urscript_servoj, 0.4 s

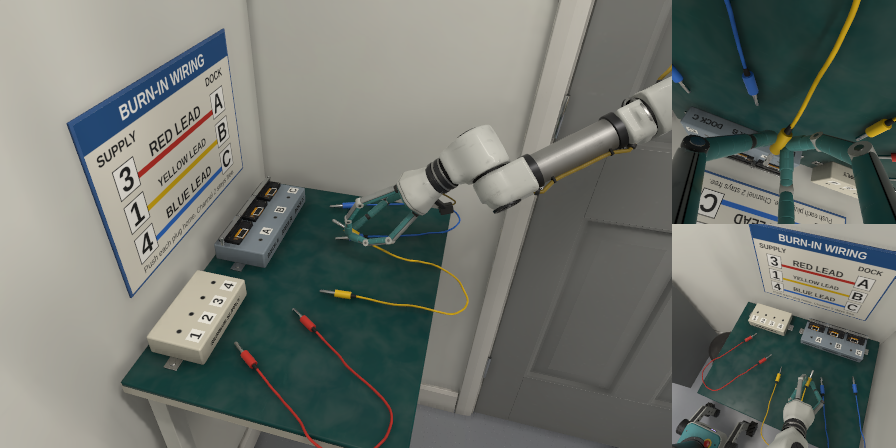R joints -26 62 -13 109 7 -26 -28, 503 -454 70, 72 4 -69, 5 99 11, 7, tips 0 -15 199, 4 6 197, -5 6 197. Torso joints 505. Base. Camera 319 288 669, 22 -76 -60, -96 -28 0
servoj([-0.4545, 1.0786, -0.2354, 1.9047, 0.1305, -0.4481, -0.4830])
rq_move(245)
set_thumb([0.000, -0.015, 0.199])
set_index([0.004, 0.006, 0.197])
set_middle([-0.005, 0.006, 0.197])
set_torso([0.505])
set_base([0.000, 0.000, 0.0000])

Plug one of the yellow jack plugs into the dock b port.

servoj([-0.4329, 0.8272, -0.0087, 1.9828, 0.2869, -0.5891, -0.1225])
rq_move(243)
set_thumb([0.000, 0.005, 0.192])
set_index([-0.011, -0.008, 0.189])
set_middle([0.010, -0.006, 0.189])
set_base([0.000, 0.000, -0.0003])
